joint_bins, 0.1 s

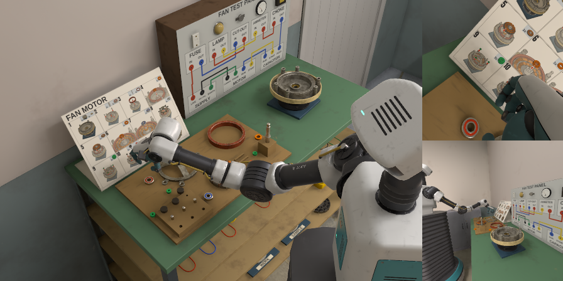R joints 43 21 65 5 -72 19, 623 -453 75, -1 1 -100, 88 -47 -1, 27, tips 16 18 107, 16 76 108, 6 44 74, -10 40 66, -21 39 59. Torso joints 344. Base. Camera 257 522 1098, 11 -73 -67, -99 -11 -4

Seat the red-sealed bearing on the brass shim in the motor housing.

127 127 125 125 132 130 71 128 128 128 128 128 128 128 128 128 128 128 128 128 128 128 128 128 128 128
